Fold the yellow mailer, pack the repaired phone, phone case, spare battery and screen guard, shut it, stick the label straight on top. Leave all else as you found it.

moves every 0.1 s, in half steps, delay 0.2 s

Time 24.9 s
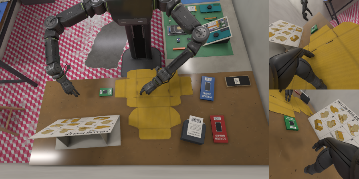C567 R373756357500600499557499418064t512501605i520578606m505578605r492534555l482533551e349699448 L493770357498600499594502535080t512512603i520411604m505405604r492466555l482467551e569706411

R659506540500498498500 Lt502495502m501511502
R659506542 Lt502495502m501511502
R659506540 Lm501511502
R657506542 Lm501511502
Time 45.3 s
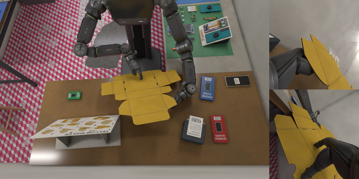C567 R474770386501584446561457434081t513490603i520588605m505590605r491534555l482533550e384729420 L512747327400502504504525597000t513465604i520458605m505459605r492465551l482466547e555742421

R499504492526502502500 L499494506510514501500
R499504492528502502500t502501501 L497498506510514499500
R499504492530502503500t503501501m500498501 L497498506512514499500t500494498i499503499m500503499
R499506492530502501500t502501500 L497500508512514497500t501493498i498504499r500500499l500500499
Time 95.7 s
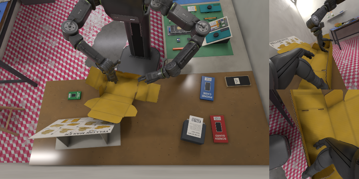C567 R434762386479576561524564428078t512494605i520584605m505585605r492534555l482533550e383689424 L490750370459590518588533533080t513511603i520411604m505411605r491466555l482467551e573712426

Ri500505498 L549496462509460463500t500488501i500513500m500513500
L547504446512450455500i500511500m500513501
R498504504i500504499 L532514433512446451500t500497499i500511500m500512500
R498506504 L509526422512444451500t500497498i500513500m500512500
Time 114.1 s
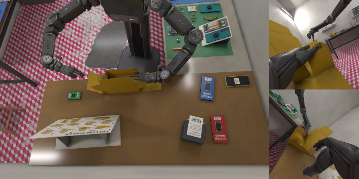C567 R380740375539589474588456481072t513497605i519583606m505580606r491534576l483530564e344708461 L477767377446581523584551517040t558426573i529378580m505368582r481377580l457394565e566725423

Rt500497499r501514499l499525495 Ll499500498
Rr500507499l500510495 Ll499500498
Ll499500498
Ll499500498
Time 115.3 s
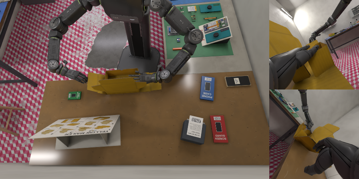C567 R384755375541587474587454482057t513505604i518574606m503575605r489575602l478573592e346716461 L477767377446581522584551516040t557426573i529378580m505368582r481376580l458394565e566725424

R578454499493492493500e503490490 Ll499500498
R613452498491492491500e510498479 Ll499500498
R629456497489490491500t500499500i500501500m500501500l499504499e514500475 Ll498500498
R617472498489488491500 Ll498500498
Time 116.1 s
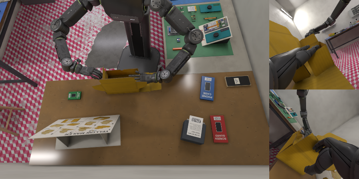C567 R413745375550581470584446494056t513505604i518573606m503574605r489574602l477576591e349716456 L478767377446582521584552516040t558426573i529378580m505368582r481376580l458394565e566725424

R543526496494494503500t500499500i500507499m500501500r500501500l500501499
R534530497494496505500i500507500
R526528498495498506500
R514520499 Lt502504502l499500499
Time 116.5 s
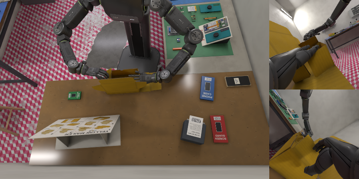C567 R422747374553579469583445501058t513504604i517573605m503575605r489575602l477576591e353719453 L477767377446582521584552516040t557426573i529378580m505368582r481376580l458394565e566725424

hold
hold
Ri501500500 Lt501503503
Ri501499500
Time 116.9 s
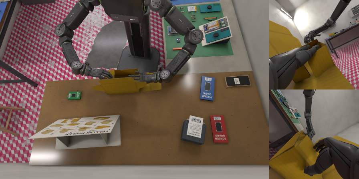C567 R425751374551580468585447503061t513503604i517578605m503576605r489576602l477574592e354721452 L477767377446582521584552516040t557426572i529378580m505368582r481376580l458394565e566725424

Rt500502500i501497500m500498500r500499500l500501500 Ll499500498
R500504500499500506500t500505500i500497501m500499500r500497500 Lt501504503l499500498
R498510500499500512500t501517499i500490501m500495500 Ll500500498
R498514500498500518500t502530495i500482500m500492499 Ll500500498
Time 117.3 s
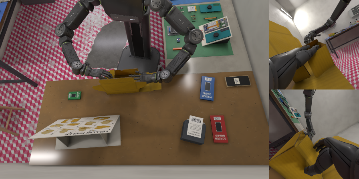C567 R425751374551580468585447503061t513504604i517578605m503575605r489576602l477574592e354721452 L477767377446582521584552516040t558426572i529378580m505368582r481376580l458394565e566725424

R498516500500500522500t501522497i500485500r500496500l500496500 Lt501503503l499500498
R504514500500500528500t501515498i500490499m500494500r500495500l500495500e497466484 Lt502504503l499500498
R508512501499498534500t502508499i500496499m500498500r500492500l500493500e500456478 Ll499500498
R512512501499498540500t501504499i500498499r500496500l499497500e502448474 Lt501503503l499500498
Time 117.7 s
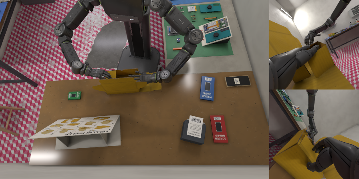C567 R424753373543584467589455503036t512518604i517566606m503567604r489571602l477572592e354718451 L477767377446582521584551516040t557426573i529378580m505368582r481376580l458394565e566725424

R510514501500500542500t501498500i501500500m500501500e507448470 Ll498500498
R510518501500500542500t501494501i501502501m500502501r500502500l500502500e511450469 Ll498501498
R508518501500500542500t501498501i501500501m500499501r500499500l500499500 Lt501503503
R504520500498500542500i500499500m500500501r500498500l500499500
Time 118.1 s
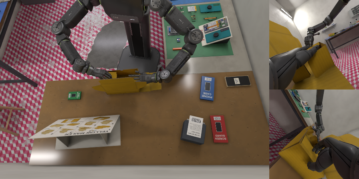C567 R424755373527590467596473504035t511517604i517565605m503566605r489566603l477568592e354711448 L477767377446582521584552516041t557426573i529378580m505368582r481376580l458394565e566725424

R500520500499500540500t501508499i500495499m500498499r500494500l500494500
R498522500499500530500m500499499 Lt501503502l499500499
R496520500499500516500t501507499i500495500m500498500
R494518499500500502500m500499500r500498500l500498500
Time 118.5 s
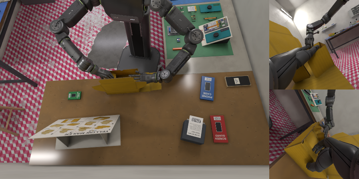C567 R425758374505594466600496504037t512516604i517565605m503566605r489564603l477566592e356704443 L478767377446582521584552516041t558427573i529378580m505368582r481376580l458394565e566725424

R492518501500500496500t500505499m500498500r500498500l500498500
R494516501500500500500t500505500i500496500r500498500l500498500
R498514500499500510500m500498500r500498500l500498500
R502514500498500518500t500504500i500495499m500498500r500498500l500498500 Lt502503502
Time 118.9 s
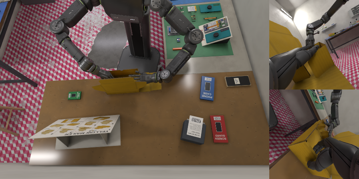C567 R424761373500594466600502504030t513520604i517562605m503564605r489560603l477562592e357703442 L477767377446582521584552516040t557426573i529378580m505368582r481376580l458394565e566725424

R502514500500500522500t500506499i500494499m500497500r500498500l500497500
R500508500499500510500t500508498m500497500r500498500
R496504500501500494500t501509498i500495500m500497500r500498500e498506504 Ll499500498
R492498499500500480500t501511497i500495499m500497499r500498500l500498500e489514513 Ll499500498
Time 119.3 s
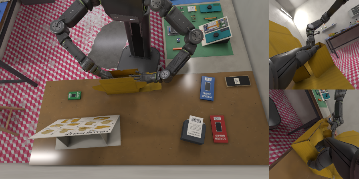C567 R424763373493594465600509504025t512522604i517559605m503561605r489558602l476559592e358702441 L477767377446582521584552516041t558427573i529378580m505368582r481376580l458394565e566725424

R492498501500500474500t501512497i500494499r500498500e484526521 Ll499500498
R492496501501500468500t501512497i500492498m500497499 Ll500500498
R490496501501500464500t502512497i500491498 Lt501502502l499500498
R492496499500500472500t502513496i500490497m500497499r500496499l501499500 Ll499500498
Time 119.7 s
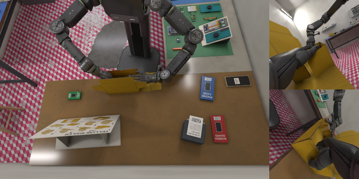C567 R423763373498594466600503504020t512525603i517558605m503558604r489555603l476557592e357703442 L477767377446582521584552516041t558427573i529378580m505368582r481376580l458394565e566725424

Rt502514495i500489497m500496499l501498500 Lt500502502l499500498
R496498500501500494500t502515495i500488497r500495498 Lt501503502l499500498
Rt502515495m500496499 Lt500502502l499501499
Rt503516494i499488497m500496499 Lt501503502l499501499
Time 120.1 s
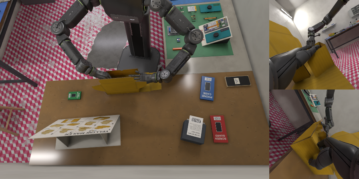C567 R422763373513593466599487504017t512527603i518557605m503557604r489555603l477555592e355709446 L477767377446582521584552516041t558426573i529378580m505368582r481376580l458393565e566725424

Rt503518494i499487496m500495499 Ll498501499
Rt503519493i499486496r501496499l500499500 Ll498501498
Rt503520492m500494498
Rt503522491i500484495m500493498r501495498l500499500 Ll499500498
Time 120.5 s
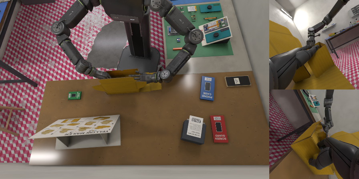C567 R422763373514593467599486504016t512527603i517556605m503556604r489555602l477554592e355710446 L478767377446582521584552516040t557426572i529378580m505368582r481376580l458394565e566725424

R502500500500500504500t502512496i500491498m500496499r500497499 Lt501503503l499500498
R504502500498500518500t500501500i500499500m501500500r499500500l500501500 Ll499500498
R508504501499500530500t500499500i499501500m500501500r500501500l500502500 Ll499500498
R510506501499500538500t500499500i500502500m500502500r500502500l500503500 Ll499500498
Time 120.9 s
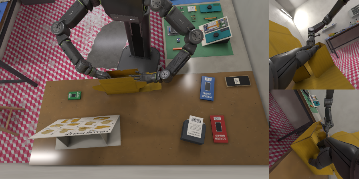C567 R422763373512594467599489504017t512527604i518557606m503556605r489555602l477553592e355709445 L477767377446582521584552516040t558426573i529378580m505368582r481376580l458394565e566725424

R510508501499500540500r500502500e525448464 Lt501503502l499500498
R510508501499500540500m500501500 Ll499500498
R508506501499500532500t501500501i500498500m500496501r500495500l500494500 Ll499500498
R504502500498500518500i500498500 Ll499500498
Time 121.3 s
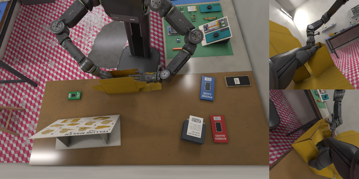C567 R423764373494594466600508504023t512523604i518560606m503558605r489556602l477556592e358703441 L477767377446582521584552516040t557426573i529378580m505368582r481376580l458394565e566725424

R502500502500500502500m500498500r500495500l500494500 Ll498500498
R498498502501500492500t501519495i500492498m500499499r501500500l500502500 Ll498501498
R496498502501500486500t504535484i499483494m500494497r500501500 Lt502504503l498501498
R494496499500500480500t507545472i499476490m501489495 Ll499501498
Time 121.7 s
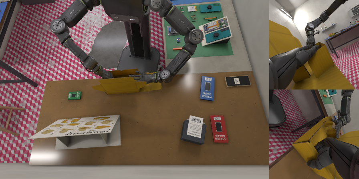C567 R424764373485592465598518504023t513521605i518558606m503556605r489551602l477550592e361698438 L478767377446582521584552516040t557426573i529378580m505368582r481376580l458394565e566725424

R496496502500500476500t506542473r500494498
R496494502500500474500t506541474i500476490m501487494r501491497l500499500 Ll500501500
R496494502501500470500t507535478i501478491m500488495r501490496 Ll500501501
R494494501501500466500t506530481m500489496r501490496l500498500 Ll500501503
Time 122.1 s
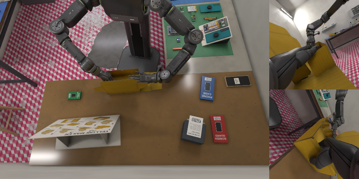C567 R423764373495594466600507504004t512535601i516551603m504552603r489552602l477554592e358702441 L477767377446581522584551516041t558427573i529378580m505368582r481376580l457394564e566725424

R492494499501502468500t506531480 Ll500502504
R492496499500502478500l501496499 Ll500502504
R494498499499502488500 Ll500502504
Ll500502504
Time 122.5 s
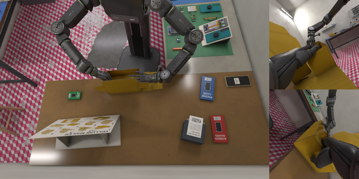C567 R423763374511594467599490505003t511535601i514550604m504551604r489552602l476554593e355708445 L478767377446581521584551516041t558427573i529378580m505368582r481376580l458394565e566725424

Lt501502501
Ll500503504
Rt508530481r502488495l500494499 Ll500503505
hold
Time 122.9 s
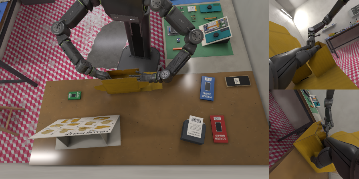C567 R423763373514593467599487505003t511535601i514550604m504551604r489552602l476554592e355710446 L478767377446582521584552516041t558427573i529378580m505368582r481376580l458395567e566725424

Rt507528483i503482492m500491496r501493497l500495499
R498498496490502501500t506522489i503487495m499494497r500494498l500496499 Lt501501501
R499502490477504506500t505514494i503491497m499496498r500495498 Ll499502502
R499504486469504511500t504508497i503494498m500497498r500494498e491488507 Ll499502501
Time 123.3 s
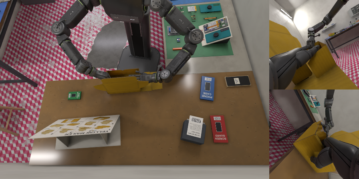C567 R423763374514593467599487505003t511535601i514550604m504551604r490552602l476554593e355710446 L478767377446582520584552515042t558427573i529378580m505368582r481376580l459397570e566725424

R501504484465504513500t503505499i501497500r501492497e492484505
R501504484463504513500t501504500i501499500m500498499l500497499 Lt500500501l498500499
R503506484463504513500t500503500i500501500 Ll498499498
R503506484463502513500t500506499i500499500m500498500l501498500 Lt500501501l498499497
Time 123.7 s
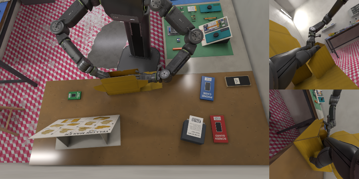C567 R422764370507586449600495505006t513531603i518550604m503551604r490551602l476552592e354708447 L477767377446582520584552515041t559427573i529378580m505368582r481376580l460398572e566725424

R503506486465502513500i499497499m500499500r500495498l502499500 Lt499500500l498499497
R503508490475500508500t501506498m500500501r500496498l501499500 Lt500501501l498500497
R503514494486500505500 Lt500501501l498499497
R502518498t500506498i500499500m500499500 Lt500501501l498499496
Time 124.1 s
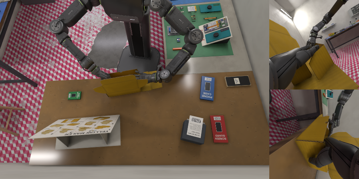C567 R422764368501576435600502504007t513530604i517549604m503550604r490550602l477551592e353707447 L477767377446582520584552515040t558426573i529378580m505368582r481376580l459397570e566725424

R502522500r500498499 Ll498498495
R502522500 Ll498498495
R502526500r500499500 Ll499498495
R500530500 Lt501502501l499499496
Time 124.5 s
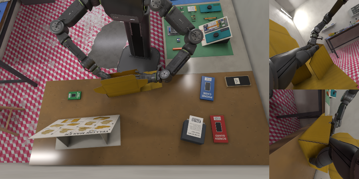C567 R422766367500573431600504504007t512530604i517549604m503550604r490549601l477551592e353708447 L477767377446582521584551515040t557426572i529378580m505368582r481376580l458395567e566725424

R500534500t502509498r500501501 Ll499499496
Ll499499497
R498530500t503509498
R500502498500500500500t503507498m500501500 L500502498500500500500
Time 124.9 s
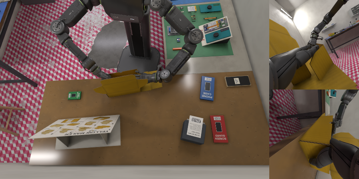C567 R423767367500574433600504504007t510529604i517548604m503550604r490550602l477551592e354708446 L477767378446582521584551516040t557426572i529378580m505368582r481376580l457394565e566725424

Rt503503499i500502501m500501501r500501500l500502500 Ll500500497
R500500496t503499500i500503501 Lt501502502
Rm500501501r500501500 Ll500501499
Ll501502503
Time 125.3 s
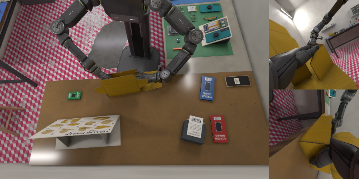C567 R423767367500576435600504504009t511529604i517549605m503551605r490550602l477552592e354708446 L477767377446582521584551516040t558426572i529378580m505368582r481376580l457394564e566725424

Rt501500500 Ll501502506
Lt499501501
Ll501502504
L500502500l501501502
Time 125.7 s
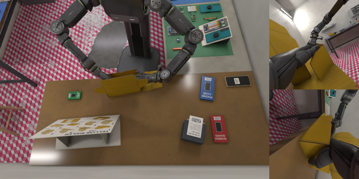C567 R423767367500575433600504504011t513527604i517551605m503551605r490551602l477553592e354708446 L477767377446582521584551516041t559427573i529378580m505368582r481376580l458395567e566725424

hold
Lt500500501
Rt500499500i500501500m500501500r500502500l500502500
R500502502t500493500i500507500m500507500r500507500l500507500 Ll499501501
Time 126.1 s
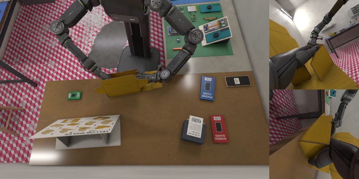C567 R423767367500574433600503504011t513527604i517551605m503551605r490551602l477553592e354708446 L477767377446582521584551516041t558427573i529378580m505368582r481376580l459396569e566725424

R500498502t500486500i500512500m500512500r500512500l499512500
R498494502t500483499i500513500m500513500r500511500l500512500
R498490500t500486499i500508500m500508500r500508500l500508500
Rt500490499l500504500
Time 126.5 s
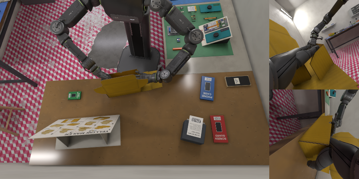C567 R423767367500575433600504504030t513518605i517560605m503560605r489560602l477562592e354708446 L477767377446582520584552515041t558427574i529378580m505368582r481376580l458396569e566725424

R500494502t500498500r500502500 Lt501500500
Rt500504501
Rt500506501 Lt500500499l500501500
hold
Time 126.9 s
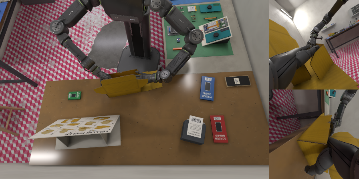C567 R423765367500574433600504504046t513507604i517565605m503565605r489566602l477568592e354707446 L477767377446582520584552515041t558427574i529378580m505368582r481376580l458396569e567725424

Lt499499499l500500499
Lt501501500
R500498502
Lt501501501
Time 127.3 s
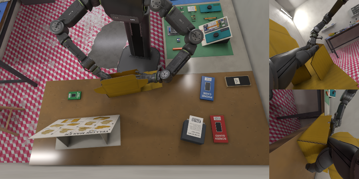C567 R423765367500574433600504504041t513512605i517565605m503565605r489566602l477568592e354707447 L478767377446582521584552516040t557425572i529378580m505368582r481376580l458397569e566725424

hold
Lt500501501
Ll500500501
hold
R500498504
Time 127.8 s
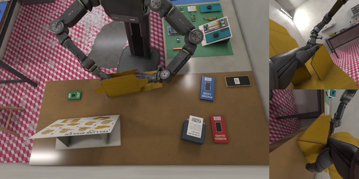C567 R423765367500574433600504504040t513512605i517565605m503565605r489566602l477568592e354707447 L477767377446582521584551516040t558426573i529378580m505368582r481376580l458396568e566725424

hold
hold
hold
R500480498512498501500t500497500i500504500m500504500r500504500l500504500
R498458496526494500500t500493500i500508500m500508500r500508500l500508500 L500496502
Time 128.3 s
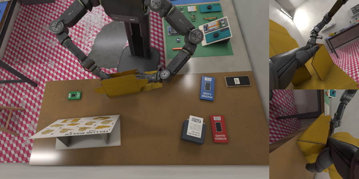C567 R423765367500574433600504504040t513512605i517565605m503565605r489566602l477568592e353707447 L477767377446582520584552515041t558427573i529378580m505368582r481376580l459396569e566725424

R501440494538492499500 L506466505
R503434494542492500500t500495500 L511430509
R503434494542492500500e529464464 L512402519
R503434494542490500500 L510398527t500499500
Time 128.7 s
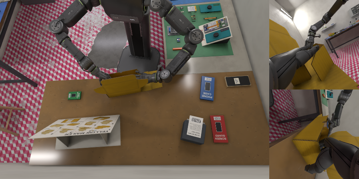C567 R422761366501581442600504506052t513507605i517572605m503572605r489572602l477575592e355704445 L478766377446582521584551516041t558427573i529378580m505368582r481376580l459396569e567724424

R500434496542490500500 L506426525l500500499
R503438494540492499500
R500456496528494500500 L499486506
Ll500499500
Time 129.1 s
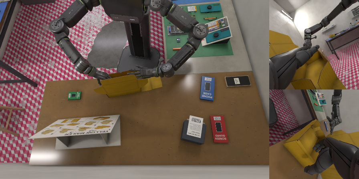C567 R423749366503594466599501513056t513505605i517573605m503573605r489574602l477576591e362698437 L479750381446582520584551516041t558426573i529378580m505368582r481376580l459397569e573716426

R500490502
R500496504502500500500
hold
hold
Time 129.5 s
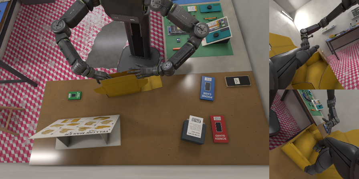C567 R423745365504597475599500515056t513505605i517573605m503573605r489574602l477576591e364696435 L479750381446582521584551516040t558426573i529378580m505368582r481376580l458396568e573716426

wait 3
L500498504
hold
hold
L500498502
hold
hold
R498498502
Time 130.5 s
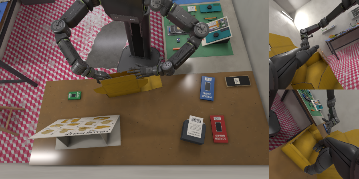C567 R423745366504597476599500515056t513505605i517573605m503573605r489574602l477576591e364696435 L480750381446582521584552516040t558426573i529378580m505368582r481376580l459396569e573716427

R496498504 L498498502 B500499502
R494498505500502500500 L496498502500502500500 B500498504
R491500507500504500500 L492498499500504500500 B500497507
R487500507 L488498499 B500496509
R485500507500506500500 L488498497500506500500 B500495511
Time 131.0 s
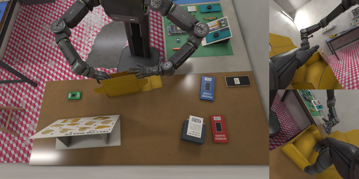C567 R423745366504597476599500515056t513505605i517573605m503573605r489574602l477576591e364696435 L480749381446582521584552516040t558426573i529378580m505368582r481376580l459396569e573716427

R483498509500506500500 L486498497500506500500 B501494513
R481498510500508500500 L484498495500508500500 B501493515
R479498512500508500500 L483500492500508500500 B500492517
R477500514500510500500 L478498494500510500500 B500492519
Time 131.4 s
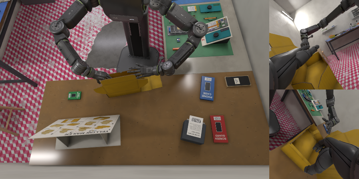C567 R423745365504597476599500515056t513505605i517573605m503573605r489574602l477576591e362696433 L480749381446582521584552516040t558426573i529378580m505368582r481376580l459396569e571717429

R475498516500510500500e478494518 L478498494498510500500 B500491520
R473498514500510500500e478494518 L476498494498510500500 B501491521
R471498514500510500500e476492520 L477500490500510500500 B501490523
R471500514500512500500e476494520 L475498492500512500500e473508470 B501490524
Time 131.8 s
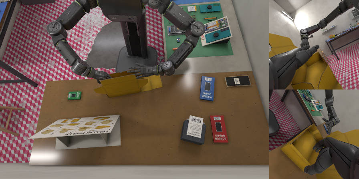C567 R424745366504597476599500515056t513505605i517573605m503573605r489574602l477576591e359696431 L480749382446581521584552516040t558426573i529378580m505368582r481376580l459396569e568719432

R469500515500512500500 L475498490500512500500 B500489524
R468498517500512500500 L475496492500512500500 B500489524
R468498517500512500500 L475498492500512500500 B501489525
R468498517500512500500 L475498490500512498500 B501489525
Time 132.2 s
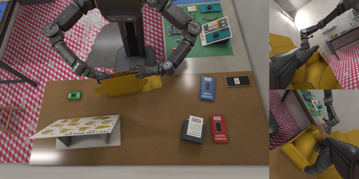C567 R424745365504597476599500516056t513505605i517573605m503573605r489574602l477576591e355695428 L480749381446581521584552516040t558426573i529378580m505368582r481376580l459396569e564720435

R471500514500512500500 L475500490500512500500 B501489524
R469500513500512500500 L475500490498512500500 B500489524
R469498515500512500500 L475498492498512500500 B501490523
R471498516500512500500 L475498492498512500500 B501490523
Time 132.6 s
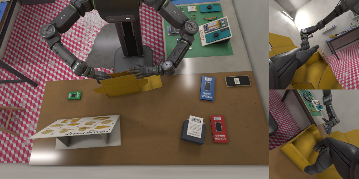C567 R424745365504597476599500516056t513505605i517573605m503573605r489574602l477576591e351694425 L480749381446581521584552517040t558426573i529378580m505368582r481376580l459396569e560722438

R473498514500512500500 L477498490500510500500 B501490521
R475500514500510500500 L479500490500510500500 B500491520
R477498514500510500500 L480498494500510500500 B500492518
R479498514500508500500 L482498496500508500500 B500493517
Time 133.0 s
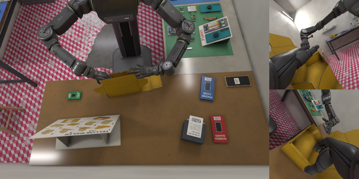C567 R423745365504597476599500515056t513505605i517573605m503573605r489574602l477576591e347694422 L480749381446582521584552516040t558426573i529378580m505368582r481376580l459396569e555723440

R483498511500508500500 L484498495500508500500 B500493515
R483500509500506500500 L486500495500506500500 B500494514
R485500507500506500500 L488500495500506500500 B501495511
R487498507500504500500 L490500497 B501496509
